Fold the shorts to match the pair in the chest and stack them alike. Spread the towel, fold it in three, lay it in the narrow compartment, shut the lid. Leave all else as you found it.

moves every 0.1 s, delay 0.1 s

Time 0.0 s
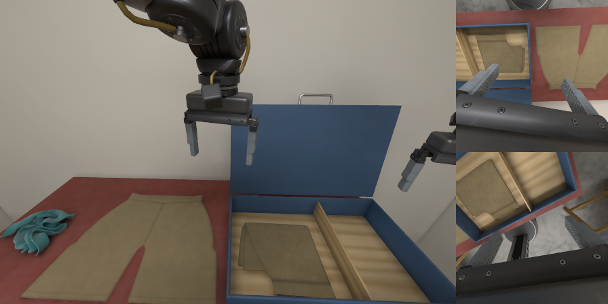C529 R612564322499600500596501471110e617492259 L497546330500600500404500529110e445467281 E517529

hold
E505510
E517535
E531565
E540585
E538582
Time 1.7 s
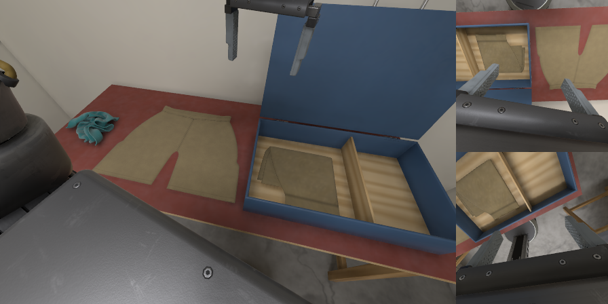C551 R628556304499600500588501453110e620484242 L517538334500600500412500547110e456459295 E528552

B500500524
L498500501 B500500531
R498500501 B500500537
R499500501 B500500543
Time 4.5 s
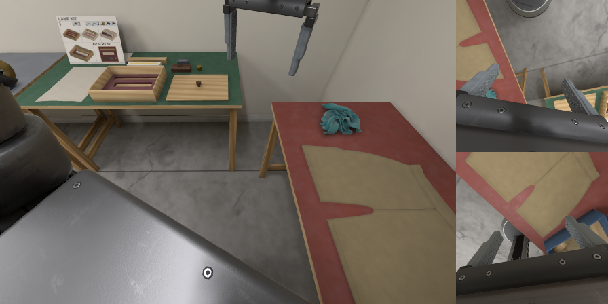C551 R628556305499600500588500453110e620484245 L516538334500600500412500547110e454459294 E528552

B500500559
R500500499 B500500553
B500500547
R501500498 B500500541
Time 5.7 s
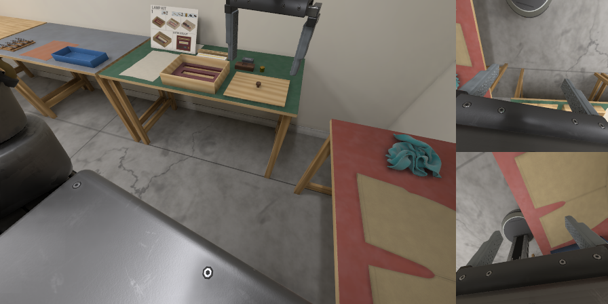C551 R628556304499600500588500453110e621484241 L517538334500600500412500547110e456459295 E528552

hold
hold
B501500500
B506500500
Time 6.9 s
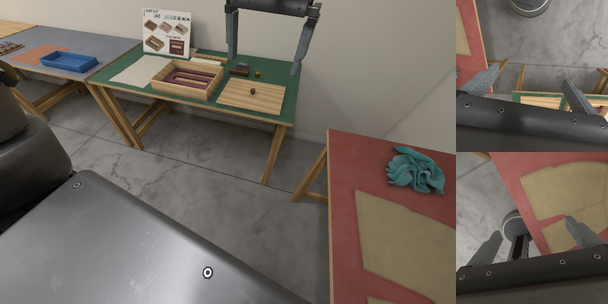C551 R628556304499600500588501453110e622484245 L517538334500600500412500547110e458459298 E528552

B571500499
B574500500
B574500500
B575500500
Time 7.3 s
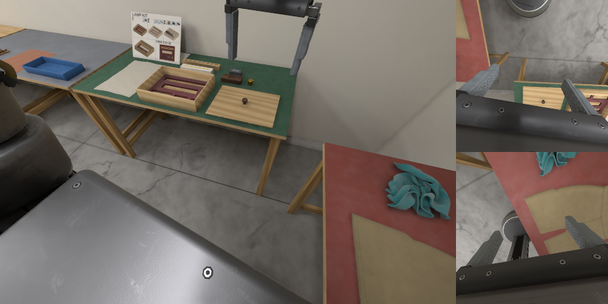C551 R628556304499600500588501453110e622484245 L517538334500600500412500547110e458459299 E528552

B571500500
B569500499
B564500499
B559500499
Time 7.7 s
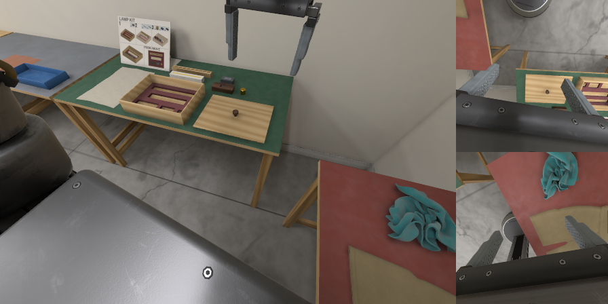C551 R628556304499600500588501453110e622484244 L517538334500600500412500547110e457459298 E528552

B552500500
B545500500
B536500500
B527500500
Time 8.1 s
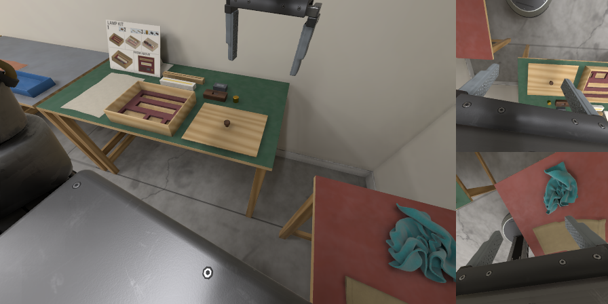C552 R628557304499600500588501453110e621484242 L517538334500600500412500547110e456459296 E528552

B518500500
B508500500
B502500498
B500500493
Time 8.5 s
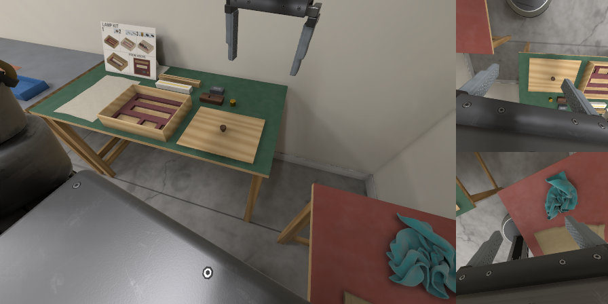C552 R628557304499600500588501453110e620484241 L517539334500600500412500547110e456459294 E528552

B501500487
B502500480
B504500474
R502501500 B504500469
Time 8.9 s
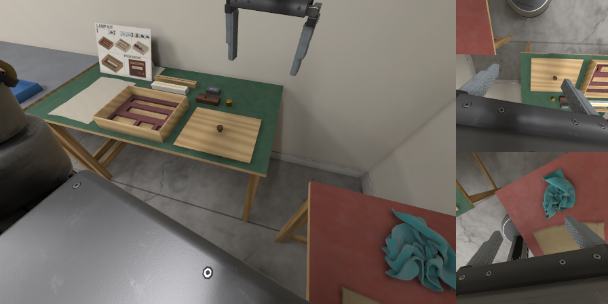C551 R628556304500600500588500453110e621484241 L517538334500600500412500547110e457459296 E528552

L501500500 B505500464
B505500458
L500499498 B506500452
R501500499 B506500448
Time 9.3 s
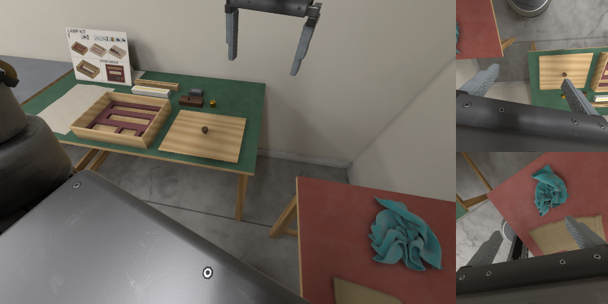C551 R628556304499600500588500453110e621484239 L517538334500600500412500547110e458459296 E528552

B507500443
B507500438
L501500500 B508499434
B509499430
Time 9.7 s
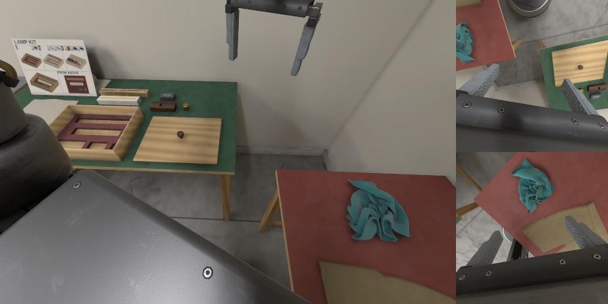C551 R628556304499600500588500453110e621484238 L517538334500600500412500547110e458459296 E528552

B509499426
B509499423
B510499420
B511499417
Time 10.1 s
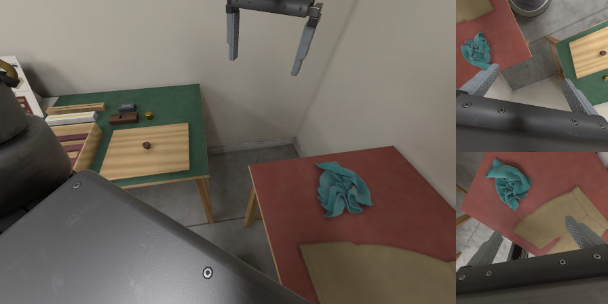C551 R628556304499600500588501453110e622484238 L517538334500600500412500547110e459459297 E528552

R500500499 B510499415
B510499414
B511499411
R500499498 B511499410
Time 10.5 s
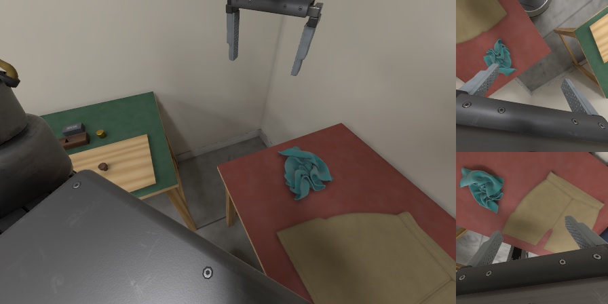C551 R628556304499600500588501453110e622484237 L517538334500600500412500547110e459459297 E528552

B511499409
B511499409
B511499409
L500500499 B511499408
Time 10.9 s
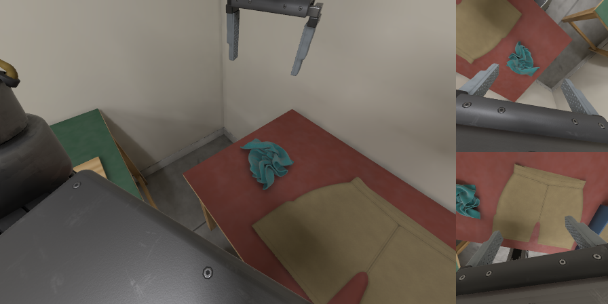C551 R628556303499600500588501453110e622484237 L517538334500600500412500547110e459459297 E528552

B511499410
B511499409
B511499410
R500500500 B511499414
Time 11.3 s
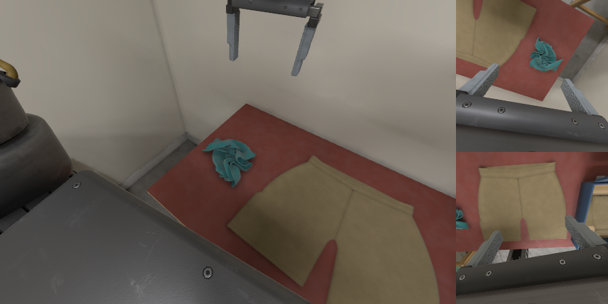C551 R628556303499600500588501453110e622484237 L517538334500600500412500547110e459459297 E528552

B510499415
B510499417
B509499421
L499499499 B510499423
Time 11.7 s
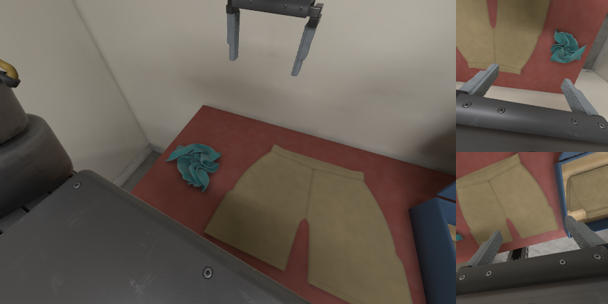C551 R628556304499600500588501453110e622484238 L517538334500600500412500547110e459459297 E528552

B509499427
B508499432
B507499437
B507499440
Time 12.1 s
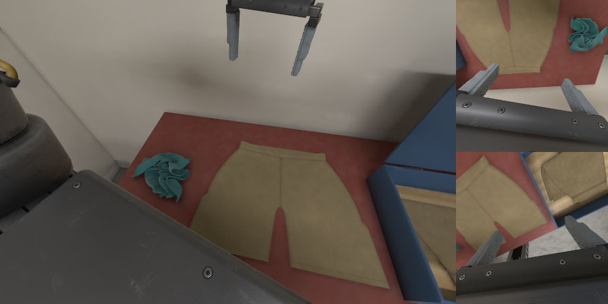C551 R628556304499600500588501453110e621484238 L517538334500600500412500547110e458459296 E528552

R498499500 B507499444
L499500500 B506499450
B506499454
B505499460
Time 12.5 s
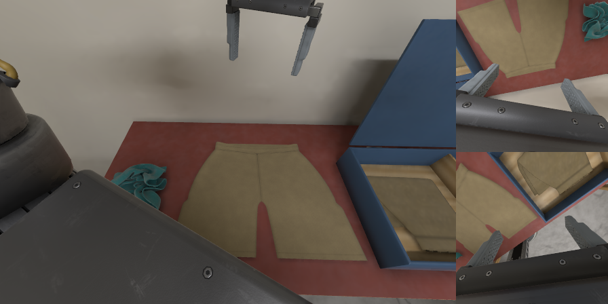C551 R628556304499600500588501453110e621484239 L517538334500600500412500547110e457459296 E528552

B504499465
B503499471
R499499500 B503499476
B502499483
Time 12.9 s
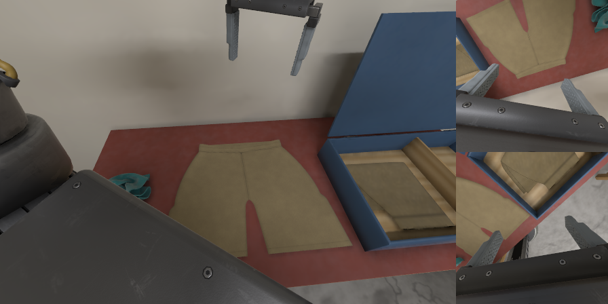C551 R628556304499600500588501453110e621484240 L517538334500600500412500547110e457459296 E528552

R499500502 L498500501 B501499489
L498500501 B500499494
hold
hold
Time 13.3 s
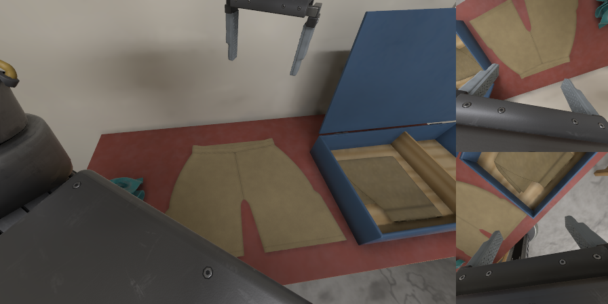C551 R628556304499600500588501453110e620484241 L517538334500600500412500547110e456459295 E528552

hold
hold
hold
hold
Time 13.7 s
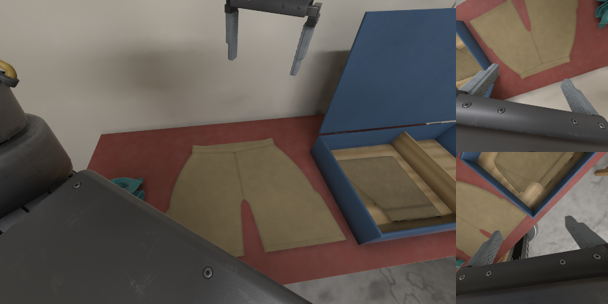C551 R628556304499600500588501453110e621484242 L517538334500600500412500547110e456459295 E528552

hold
R499501500 L499501500 B500500500
R500506500e500506500 L500506500e500506500
R500515500e500515500 L500514500e500515500
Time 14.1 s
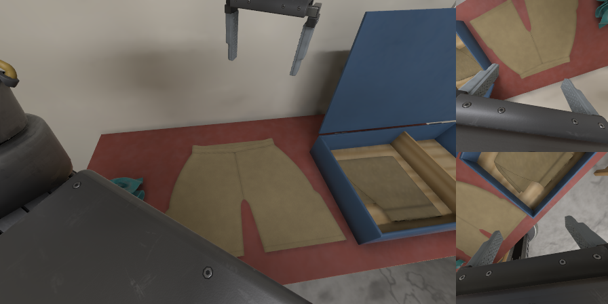C551 R628557304499600500588500453110e621484242 L517539334500600500412500547110e456459295 E528552

R500524500e501523500 L500524500e500523500
R500529500e503527500 L500529500e500526502
R500529500e503527500 L500530500e500525502
R500526500e501525500 L500526500e500524501
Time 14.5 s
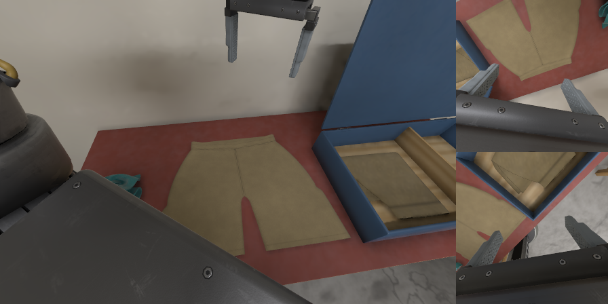C551 R628558304499600500588500453110e621485241 L517540334500600500412500547110e456459296 E528552

R500523500e500523500 L500523500e500524500
R500520499e498522500 L500520500e500523499
R500515499e496518500 L500514499e499521497
Re497510500 L500506500e500512497
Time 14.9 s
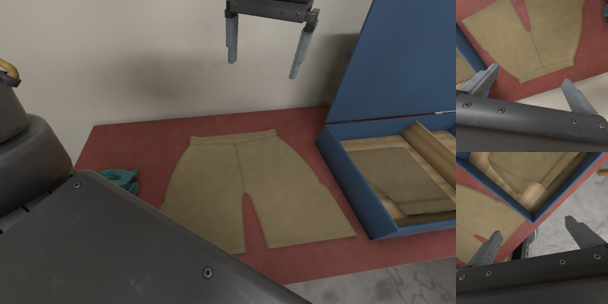C551 R628557304499600500588500453110e621485241 L517539334500600500412500547110e456459296 E528552

hold
hold
hold
hold
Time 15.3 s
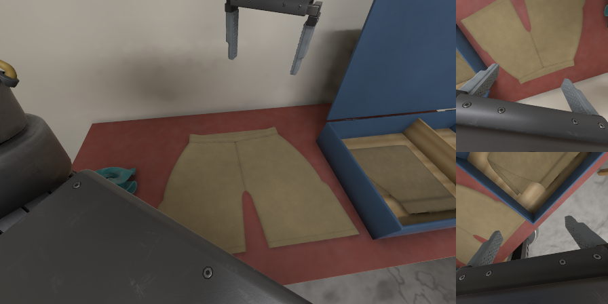C551 R628556304499600500588500453110e621484242 L517538334500600500412500547110e456459295 E528552

R499503498500490500500 L504505503500493500500
R497506495500479500496 L508510505500486500496e505507519
R495509492500466500500 L514515509500477500500e509512531
R494511490500459500493 L517517511500472500493e510516537
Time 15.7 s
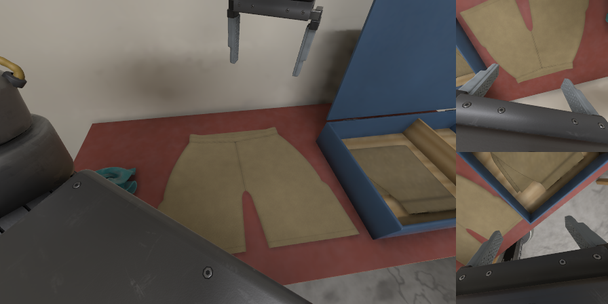C551 R627558303499600500597500474109e622484240 L519541336500600500406500533109e458461301 E528552

R493513490500455500500 L518520513500469500500e514519538
R493514490500454500497 L517520512500469500497e514521537
R492513490500454500500e508503491 L516520512500469500500e515520531
R491512491500454500500e509505493 L515520512500469500500
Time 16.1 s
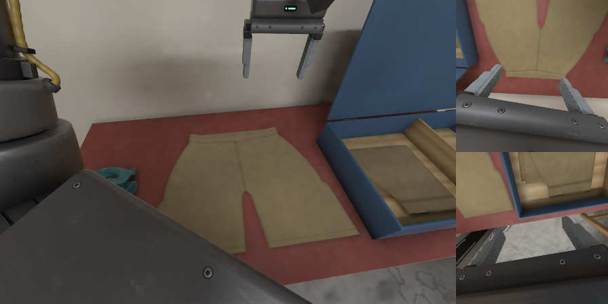C551 R625563299500600500595500533100e623484235 L526548340500600500400500493100e463468314 E528552

R491513492500454500500e508505495 L515521513500468500500
R491514493500454500495e506505496 L515521513500468500495
R490515495500454500500e505505498 L514521514501468500500
R488515496500454500497e509510501 L512521514501469500497
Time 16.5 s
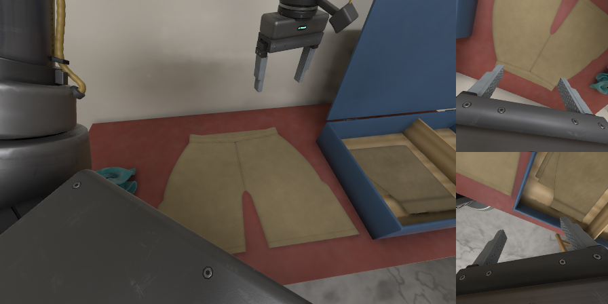C551 R621568296500600500560500580095e626486234 L531556345500600500411500453095e470475321 E528552

R488514498500454500500e508510503 L511520513500469500500
R487514498500454500500e505507504 L511521513500469499500
R486515499500453500500e505509505 L511522514500468500500
R485515499500454500495e506510507 L510522515501469500495
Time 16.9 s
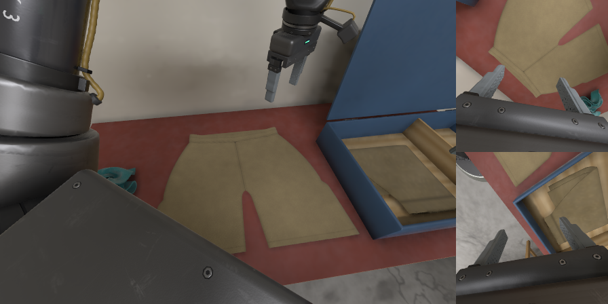C551 R616574295500600500504500600092e628489235 L536564350500600500437500422092e474481328 E528552

R485515499500454500500e504508507 L509522515500469500500
R485515499500454500497 L509522515500469500497
R484516499500453500500e503509509 L508522515500468500500
R483515500500454500497e505512510 L508522515501469500497
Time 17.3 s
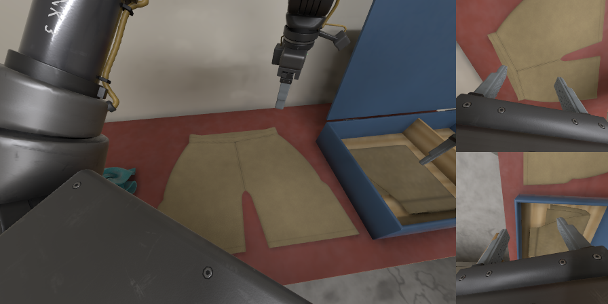C551 R611579295500600500447500585084e630492238 L539572356500600499473499404084e480489333 E528552

R484516500500454500500e503510510 L508522515501468500500
R486516500500454500500e500505509 L508522514500469500500
R487517499500453500500e498504509 L507521514500468500500
R487517499500454500495e499504509 L507521514500469499495
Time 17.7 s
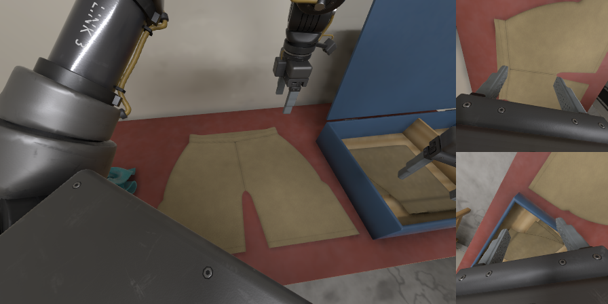C551 R605585295500600500408500540081e630495242 L542580361500600499514499401081e484498338 E528552

R488517499500454500500e498504510 L507521514501469500500
R489518499500454500497e499505510 L508521514501469500497
R490518500500454500500 L508521513500468500500
R491519499500454500497e505515511 L507520513500469500497
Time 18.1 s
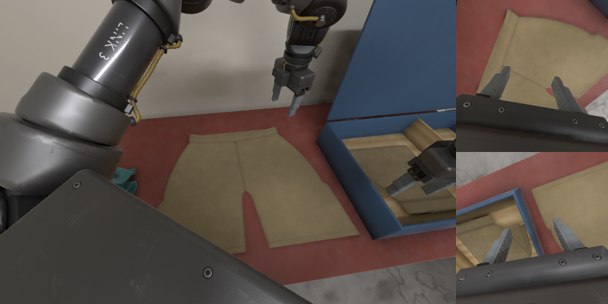C551 R601592295500600500402500482073e629496246 L545588367500600500553500415073e488506341 E528552

R491519499500454500500e506517511 L507520513500469500500
R491519499500454500500e504515511 L507520513500469500500
R492519500500454500500e500510512 L507520512500468500500
R491519500500454500495e498509512 L506520512501469500495
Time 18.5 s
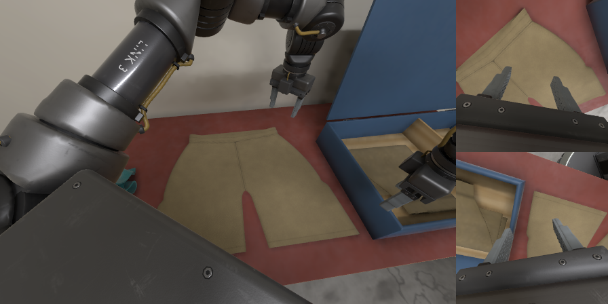C551 R598599295500600500429500429070e631502250 L547596371500600499582500443070e493515343 E528552

R492520500500454500500e499509512 L505520512501469500500
R493521499500456500500e498510512 L505521513501470500500
R496524499500466499500 L505525515503475499500
R498527499500477498500 L505532517507482499500
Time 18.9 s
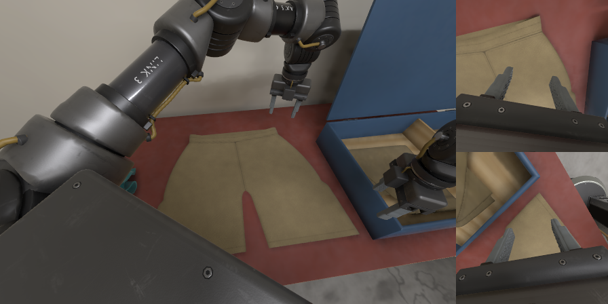C551 R595608294500600500477500403065e630506255 L549604376500600501598500478065e497524344 E528552

R500529500500486496500e501522517 L505535518509487499500
R500529500500488496497e502528517 L505536519510488500497
R500530500500488496500 L505535519510488500500
R501529500500488496496 L505535518510489500500
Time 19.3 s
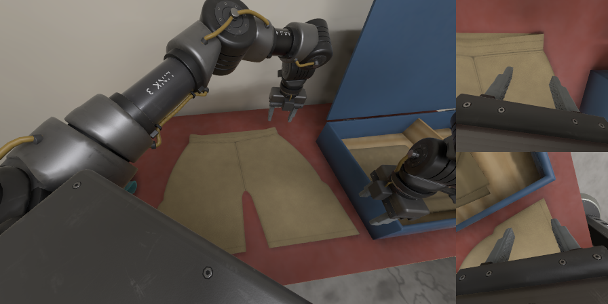C551 R595618294505600500495500400064e631515261 L551617383499599512600501495062e500533344 E528552

R501529500500488496500 L504535518510488499500
R500528500500489496500e498525515 L503534518510489499500
R500524500500490497500 L502529516509490499500
R500518500500492498500 L503522512507493500500
